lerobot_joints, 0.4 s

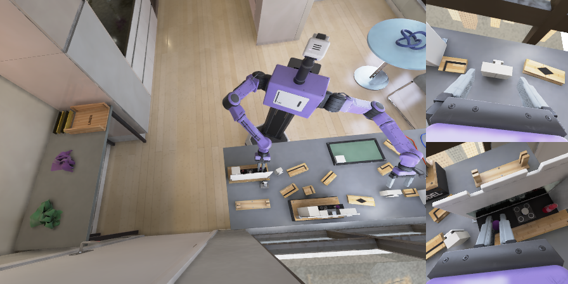R joints 107 21 59 101 46 54 64, 581 -7 122, 58 20 -79, 33 -94 0, 16. L joints 124 123 64 80 65 59 -31, 324 801 109, 57 30 -76, 47 -88 0, 93. Torso joints 797. Base. Camera 939 -73 1347, -31 -24 -92, -43 90 -9
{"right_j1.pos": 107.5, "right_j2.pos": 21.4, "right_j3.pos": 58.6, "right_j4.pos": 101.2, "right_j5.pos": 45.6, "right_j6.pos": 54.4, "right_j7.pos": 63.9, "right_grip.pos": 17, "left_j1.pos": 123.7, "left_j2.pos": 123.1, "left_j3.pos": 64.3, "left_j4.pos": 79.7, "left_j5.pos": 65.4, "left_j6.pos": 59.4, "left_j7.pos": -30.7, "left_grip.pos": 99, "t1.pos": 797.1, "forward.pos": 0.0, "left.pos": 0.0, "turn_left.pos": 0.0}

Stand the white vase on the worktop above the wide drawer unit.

{"right_j1.pos": 106.0, "right_j2.pos": 20.9, "right_j3.pos": 58.0, "right_j4.pos": 100.5, "right_j5.pos": 43.9, "right_j6.pos": 53.8, "right_j7.pos": 65.2, "right_grip.pos": 0, "left_j1.pos": 123.8, "left_j2.pos": 123.1, "left_j3.pos": 64.2, "left_j4.pos": 79.6, "left_j5.pos": 65.4, "left_j6.pos": 59.4, "left_j7.pos": -30.7, "left_grip.pos": 99, "t1.pos": 797.1, "forward.pos": 0.1, "left.pos": 0.0, "turn_left.pos": 0.0}
